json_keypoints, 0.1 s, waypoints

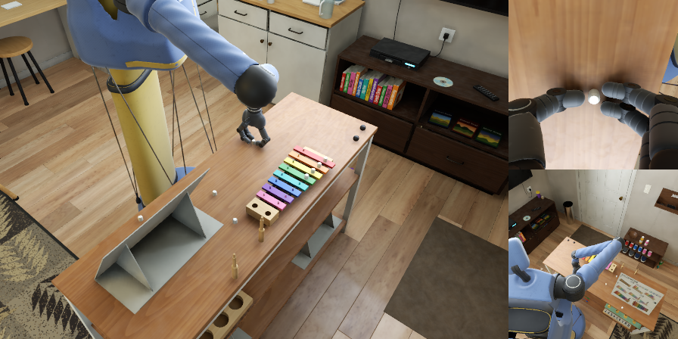R 462 -155 4, 0 -1 -100, -89 46 0, 22, tips 0 -23 159, 15 21 160, -15 21 160. Base. Camera 700 -1465 1131, -13 71 -70, 98 18 1
{"arm": {"points": [461.8, -154.0, 124.3, 480.2, -164.9, 4.4, 442.9, -145.8, 4.2], "thumb": [0.0, -23.1, 158.6], "index": [15.2, 21.2, 160.4], "middle": [-15.2, 21.5, 160.2]}, "base": [0.0, 0.0, 0.000]}

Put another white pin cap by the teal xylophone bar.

{"arm": {"points": [461.5, -153.9, 124.6, 475.6, -162.2, 4.6, 447.3, -147.9, 4.5], "thumb": [0.0, -18.1, 158.6], "index": [15.2, 16.2, 160.3], "middle": [-15.2, 16.5, 160.2]}, "base": [0.0, 0.0, -0.001]}
